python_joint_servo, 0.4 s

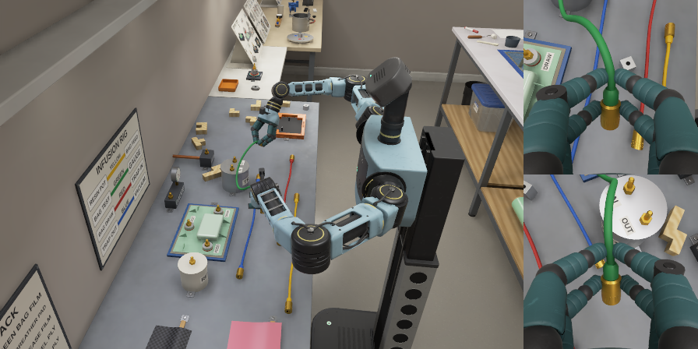R joints 114 86 -114 101 121 -63 32, 490 -338 1067, 31 53 -79, 90 -43 7, 2, tips 19 -10 131, 19 8 132, -19 15 130, -19 -15 131. L joints 94 50 -101 118 -76 40 -110, 433 11 1040, 10 -68 -72, -98 -18 4, 2, tips 18 10 132, 19 -9 132, -19 -15 130, -19 15 131. Torso joints 747. Base. Camera 292 1193 1986, 10 -81 -57, -99 -12 0
right.servo_j([1.995, 1.495, -1.996, 1.767, 2.103, -1.104, 0.561])
right.gripper.move(0.002)
right.move_thumb(0.019, -0.010, 0.131)
right.move_index(0.019, 0.008, 0.132)
right.move_middle(-0.019, 0.015, 0.130)
right.move_ring(-0.019, -0.015, 0.131)
left.servo_j([1.643, 0.880, -1.763, 2.058, -1.323, 0.698, -1.915])
left.gripper.move(0.002)
left.move_thumb(0.018, 0.010, 0.132)
left.move_index(0.019, -0.009, 0.132)
left.move_middle(-0.019, -0.015, 0.130)
left.move_ring(-0.019, 0.015, 0.131)
torso.move(0.747)
base.move(0.000, 0.000, 0.000)

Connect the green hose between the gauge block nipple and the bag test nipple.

right.servo_j([1.926, 1.284, -2.092, 1.743, 2.323, -0.576, 0.620])
right.gripper.move(0.000)
right.move_thumb(0.019, 0.031, 0.097)
right.move_index(0.019, -0.042, 0.073)
right.move_middle(-0.019, -0.036, 0.080)
right.move_ring(-0.019, 0.036, 0.079)
left.servo_j([1.421, 0.948, -1.625, 1.885, -1.101, 0.515, -2.230])
left.gripper.move(0.000)
left.move_thumb(0.019, -0.031, 0.097)
left.move_index(0.019, 0.041, 0.073)
left.move_middle(-0.019, 0.035, 0.081)
left.move_ring(-0.019, -0.036, 0.079)
